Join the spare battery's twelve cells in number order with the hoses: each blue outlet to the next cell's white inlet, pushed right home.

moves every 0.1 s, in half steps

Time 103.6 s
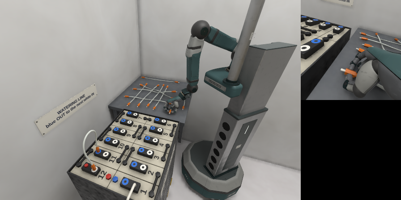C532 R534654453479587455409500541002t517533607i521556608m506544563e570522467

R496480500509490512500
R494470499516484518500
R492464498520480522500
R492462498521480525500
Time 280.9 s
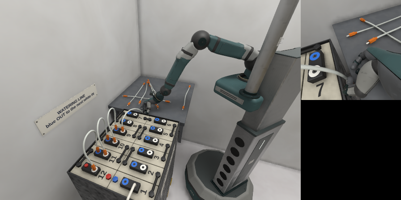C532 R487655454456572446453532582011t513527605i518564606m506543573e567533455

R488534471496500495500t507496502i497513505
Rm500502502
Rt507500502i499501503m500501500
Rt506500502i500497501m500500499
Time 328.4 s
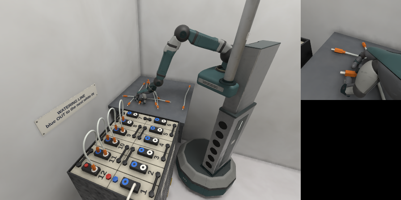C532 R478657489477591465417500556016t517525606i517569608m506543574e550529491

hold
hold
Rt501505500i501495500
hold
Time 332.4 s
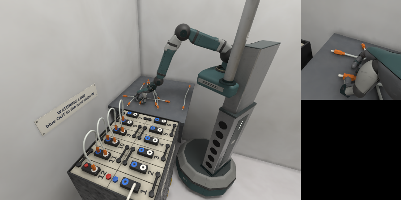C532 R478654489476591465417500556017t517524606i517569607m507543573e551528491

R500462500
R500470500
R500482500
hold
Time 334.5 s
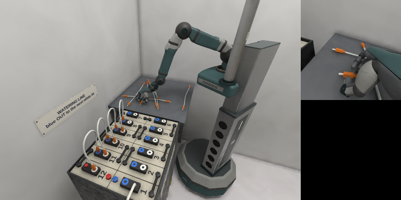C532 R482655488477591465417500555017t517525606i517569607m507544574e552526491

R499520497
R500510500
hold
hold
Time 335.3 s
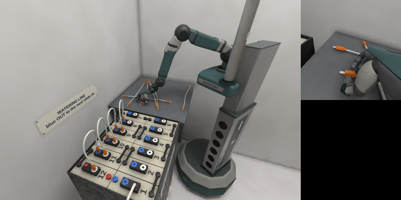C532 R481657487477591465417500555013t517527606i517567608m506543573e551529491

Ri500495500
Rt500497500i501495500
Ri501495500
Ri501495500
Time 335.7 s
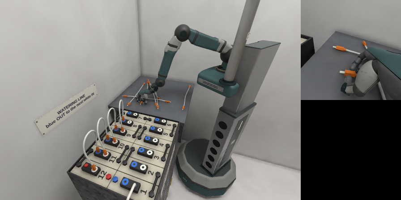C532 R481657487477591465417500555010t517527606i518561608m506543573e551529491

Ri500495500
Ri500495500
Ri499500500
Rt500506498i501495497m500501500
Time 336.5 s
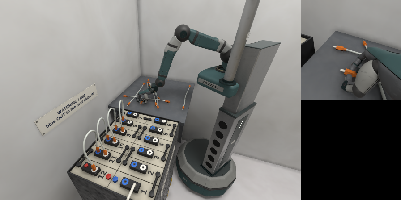C532 R481657487477591465417500555003t518531606i519556606m507543570e551529491

R500496500t500513493i503486492m500500497
R500490500t501515491i504483489m500500497
R500486500m500500497
R500482500t500510493i503486491m500500497
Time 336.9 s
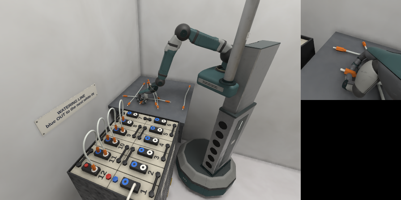C532 R481656487477591465417500555002t519533606i519556607m507544567e551527490

R500486500t499506495i502489493m500500497
Rm500500497
Rm500501498
hold
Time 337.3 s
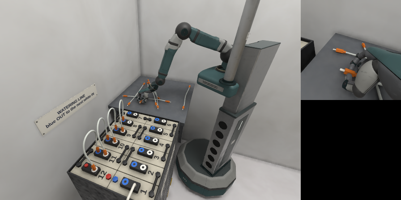C532 R481654487477591465417500555003t518533607i521557608m507544563e552526490

R500500500
R500510500
R500518500
R500516500
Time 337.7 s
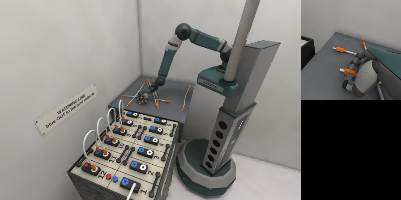C532 R481656487477591465417500555003t518533607i521557608m507545563e551527490

hold
hold
hold
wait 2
R501502498
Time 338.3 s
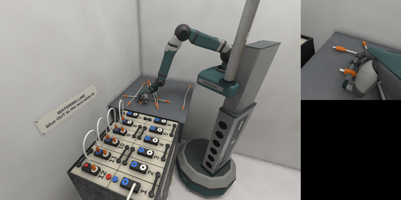C532 R481657487477591465417500555003t518533607i521557608m507545563e551528491

hold
hold
Rt501506496i500489494
Rt500503498i499496498
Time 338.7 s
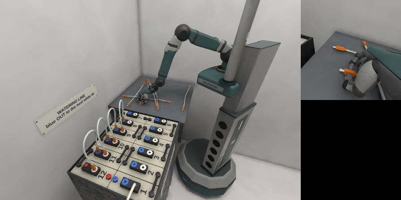C532 R481657487477591465417500555003t518532607i524557608m507545563e551528491

R499500497t500499500i500501500
Rt500497500i498503500
Rt500495500i500505500
Rt499489501i498512500m500499505
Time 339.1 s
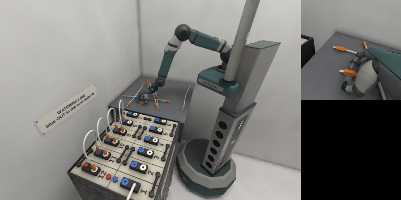C532 R481657487477591465417500555009t518529607i522561608m507545563e551528490

Rt499493500i497511499m500499506
Rt499498499i497506500m500500507
R500498500i498501500m500500506
R500484500i498499500m500500505
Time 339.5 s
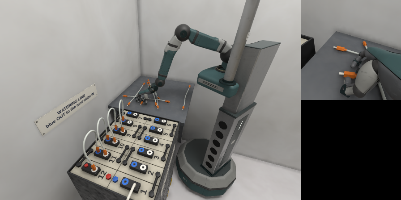C532 R481657487477591464417500555017t517525607i519569608m507544571e551528490

R500466500
R500460500
R500466500m500500501
R500480500
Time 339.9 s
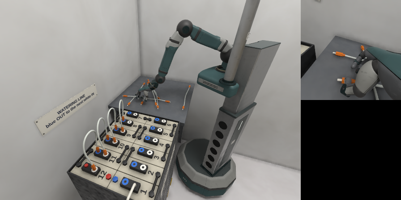C532 R481650487477591465417500555016t517525606i517569608m507543574e553523490

hold
hold
hold
R512486502
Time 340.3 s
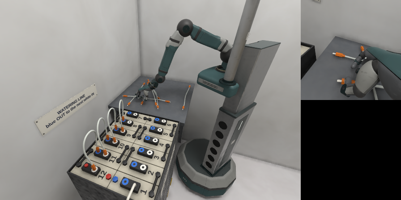C532 R481649487477591465417500555016t517525606i517569608m507543574e554522490

R527474505
R535478507
R533492506500502500500
R520508504
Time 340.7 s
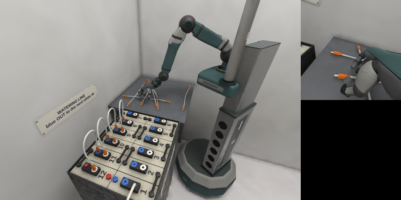C532 R488645488476591465417500556016t517525606i517569608m507543574e556517491

R509516500
R503514499
R500506500
hold
hold
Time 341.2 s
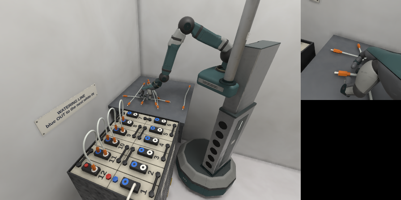C532 R488648488476591465417500556016t517525606i517569608m507543574e555518491

R486514492500498500500
R472530485500496500500
R472540485
R481540492
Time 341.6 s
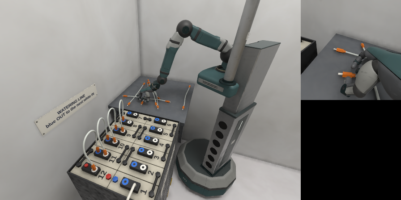C532 R484653486477591465416500555016t517525606i517569608m507543574e553524490

R492532498
R496522498
R500510500
Rm499500502
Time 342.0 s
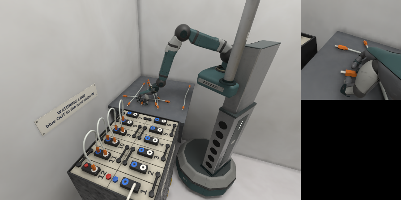C532 R483657486477591464416500554016t517525606i517569608m507543573e551528490

hold
hold
Rt500505500i500495500
hold
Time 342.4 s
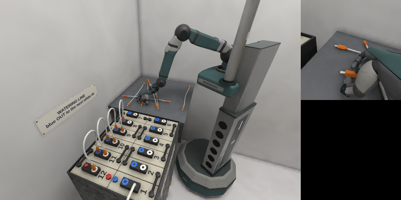C532 R483657486477591465416500554015t517526606i517568608m506543573e551528490

Ri500495500
Rt500498500i501495500
Ri501495500
Ri501495500
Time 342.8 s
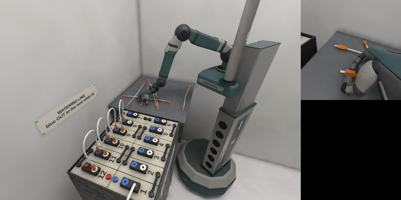C532 R483657486477591465416500554010t518527606i518562608m506543573e551528490

Ri500495500
Ri500495500
Ri500495500
Ri501495500
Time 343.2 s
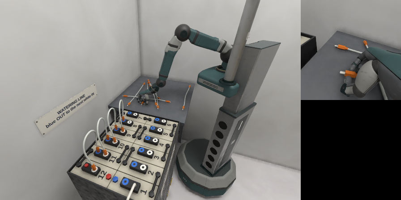C532 R483657486477591465416500554009t517526606i518556608m506543573e551528490

Ri501497500
Rt501510496i502491494m500501500
Rt502521491i504483487m500500497
Rt503528486i505478481
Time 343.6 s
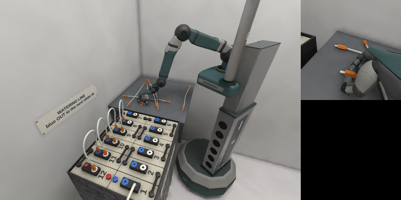C532 R483657486477591465416500554005t518529606i519554607m506544572e551528490

R501500498500500500500t502525486m500500497
R501496498t503526484i506476482m500500497
R500490500i506475481m500500497
R500484500t502524483i506476481m500500497
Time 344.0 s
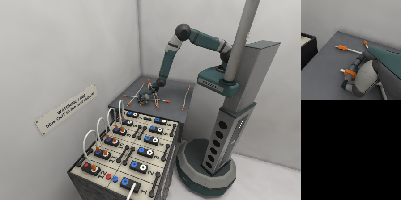C532 R483656486477591464416500554002t519532608i519555609m506543568e551527490

R500484500t500519486i505478483m500500497
Rt500515489i505481486m500500497
Rt499511492i503484490m500500497
Rt499509493i503485490m500500497
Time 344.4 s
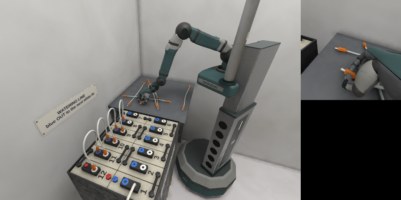C532 R483654486477591464416500554002t519533608i518555609m506544565e552526490

Rm500501498
R502496501504498502500
R500488500508494507500m500501499
R500478500513488514500
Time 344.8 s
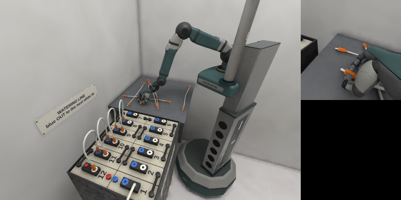C532 R483653486476591466415497552003t519532608i519555609m506544562e552525490

R500468500520482518500
R500462500524480520500
R500462500524480522500
R502464501526482523500
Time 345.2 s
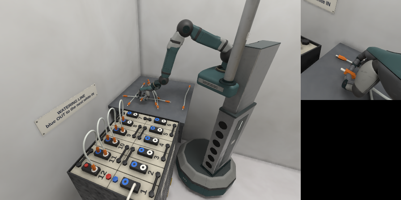C532 R482646486467592477410478539003t519532608i519555609m506545562e553522489

R501464503527482521500
R501466503527484521500
R502468505529484522500
R503468506529486522500
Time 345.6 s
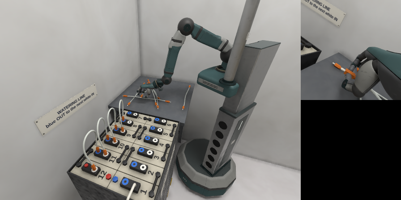C532 R482639488455589490412458522003t520532607i519555609m506545562e554520489

R502466508529488522500
R502468508531488522500
R500470509531490522500
R501470510531492522500
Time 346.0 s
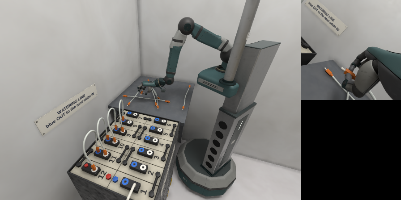C532 R482632490442582505418442503003t520532607i519555609m506545562e555519489

R501470510531492522500
R502470508531494522500
R502470508531494522500
R502472508533496523500
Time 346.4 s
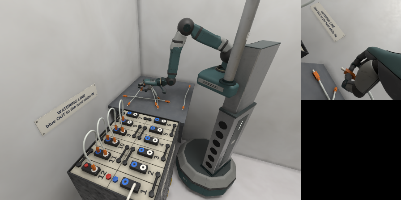C532 R482625492430569519428432485003t520532607i519555609m506545562e554520489

R501472510533498523500
R500472509533498523500t498509493m500500501
R500470509531500522500
R500472509531502522500
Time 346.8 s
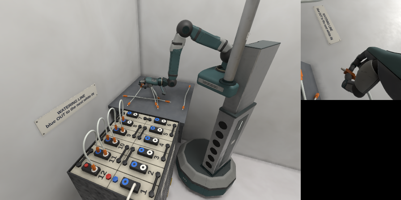C532 R482619494420551532440427468003t520532607i519555609m506545563e553523490

R501472510533504523500
R502468513533504523500
R502458517533506523500
R503444524532510520500
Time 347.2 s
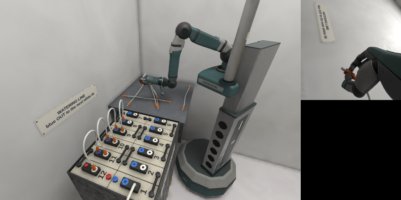C532 R482611498415530544450428452003t520532607i519555609m506545563e552525490

R504426534531512519500
R508410541525514516500t497511492i503484488
R509402546520514513500t498514490i504481486
R509398537517512511500t498516489i504479484
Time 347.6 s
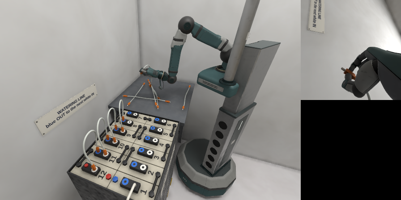C532 R483593506418511556453432444002t519533607i519555609m506545563e557516493

R508396518516508509500t499519486i505477481
R506410481513500505500t499521485i506475479
R502438437509490500500t500523482i507474476
R497466405505482496500
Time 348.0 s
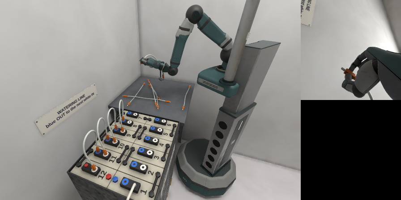C532 R484575503418503557455436438002t519533607i519555610m506545563e566503490

R494488390504480493500
R490498388504478493500
R487506386501478494500
R482508386500478496500
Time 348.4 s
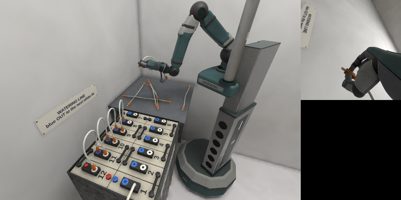C532 R482574480411506544462439431002t520534607i518556610m506545563e568501481

R478510386500478496500
R474514388500480496500
R472516389502480496500
R469518390502482496500
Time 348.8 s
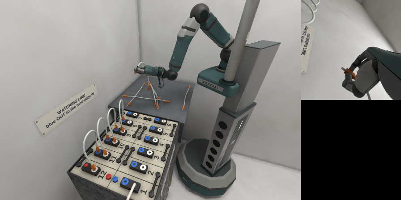C532 R476577457405508531470440426002t520534607i518556610m506545563e567504471

R467518389502482496500
R466520391499482497500
R467526393499484497500
R469540399502486496500
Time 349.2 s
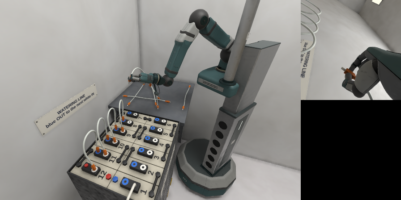C532 R469581436402509520479441422002t520534607i518556610m506545563e564511462

R472558410505488496500
R480580432506492494500
R491598461506496494500t499522482
R500610484509498491500
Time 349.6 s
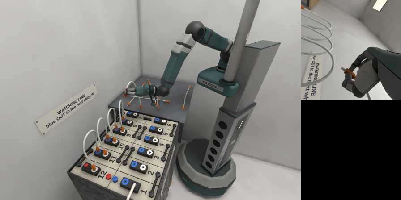C532 R464597422402512514481444419002t520534607i518556610m506545563e558524455

R501614494517500486500
R502602496522502485500
R501582498524502486500
R503560499518500487500
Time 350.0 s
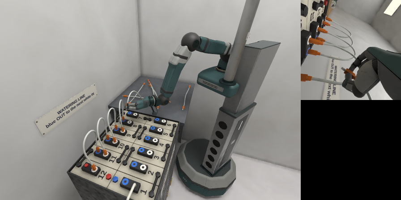C532 R464618421403519517476457413002t520534608i518556610m506545563e554536453

R502536501513500489500
R502520501508500493500
hold
Rt498520484i507474477
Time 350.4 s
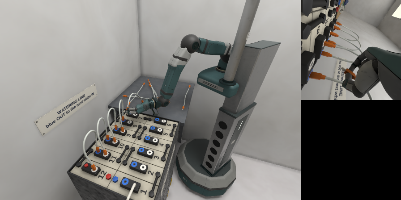C532 R464623421404522519474464410002t520534608i518556610m506545563e554537453

hold
Rm500500499
Rt498521484i506474476
Rt499522483i507473475
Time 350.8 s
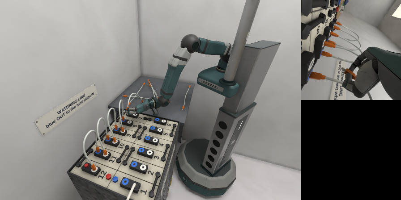C532 R464623421404522519474464410002t519534608i518556610m506545562e554537453

hold
Rt499522483
hold
hold
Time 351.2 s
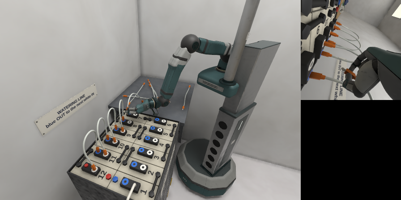C532 R464623421404522519474464410002t519534608i518556610m506545562e554537453

R499506502504500493500
R499516502508500486500
R499524502510500478500
R499532502512500470500
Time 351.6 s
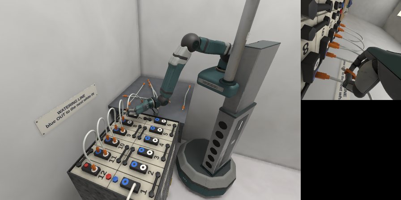C532 R464627421407530520471470409002t519534607i518556610m506545562e555535453

R496536503514500466500
R496536503514500469500
R498532504513500473500
R499524502511500476500
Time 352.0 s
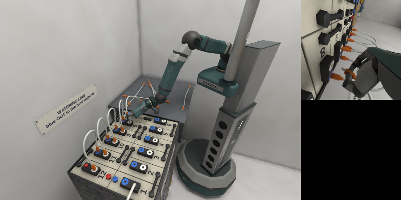C532 R464635422415547524466486407002t518534607i518556610m506545562e555533454

R500516500507500483500
R500510500504500488500
Rt498520484i506474475
Rt497516487i505476479
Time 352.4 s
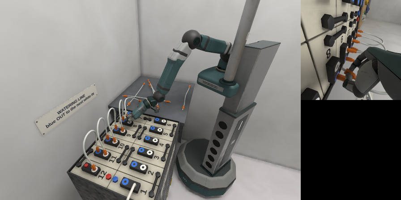C532 R464637422420553526465492407002t518534607i518556610m506545562e555532454

R500500500t496512490i504479483m500501499
Rt496508493i504483487
Rt496507494i503483487
R499504502501500498500m500500501
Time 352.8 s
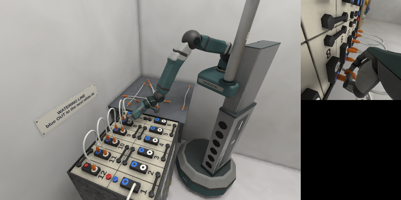C532 R464638422420554526465492407003t517533607i518556610m506546561e555532454

R497510501500500496500
R497512501
R501510498
R503508499
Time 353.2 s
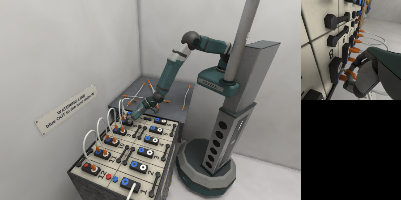C532 R463640422421555526464493407003t516533607i519556610m506546562e555533454

R504506497t498511492i504480484
R503506499t498510493
R503506499t498508494i504483486
R503504499
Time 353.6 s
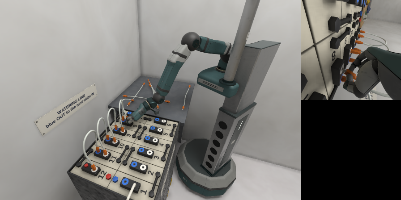C532 R464641422421555526465493407003t516533607i519556610m506546562e555534453

Rt498509493i504481485
Rt499512492i505479483
Rt500514490i506477480
Rt500518487i506474476
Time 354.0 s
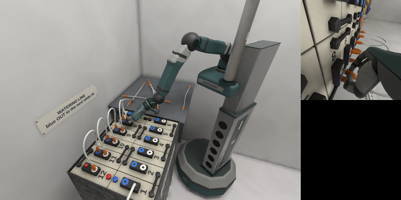C532 R464641422421555526465493407003t516533607i518556610m506546562e555535453

R505504498506498497500t501521486i507473474
R509506496510496494500t501522485i507472473
R512506495511494492500
R514506496511494492500
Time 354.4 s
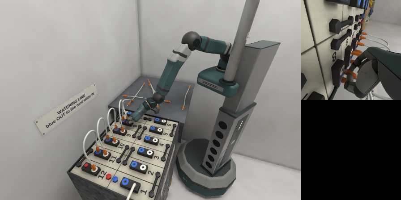C532 R465641421422556527467498406002t514534607i518556610m506546562e555533453

R515506494
R515508494
R511508497
hold
